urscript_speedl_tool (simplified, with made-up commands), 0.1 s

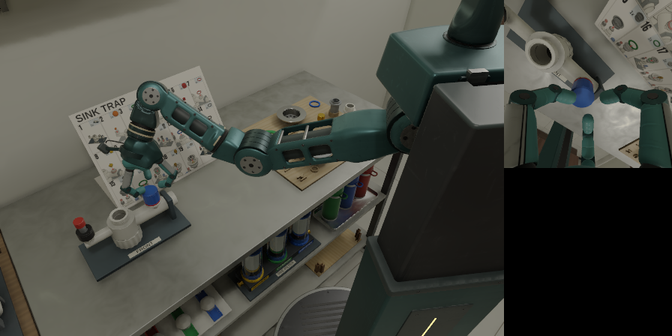R -271 640 630, -1 100 1, 59 0 80, 39, tips 0 -28 136, 24 14 136, -24 14 136. Base. Camera 783, -1 68 73, 100 2 0

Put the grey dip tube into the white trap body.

speedl(in_tool([0.061, 0.207, -0.044, 0.03, -0.06, 0.49]), a=5)
rq_move(203)
set_thumb([0.000, 0.037, -0.020])
set_index([-0.049, -0.025, -0.020])
set_middle([0.050, -0.036, -0.020])
set_base([0.000, 0.000, 0.00])
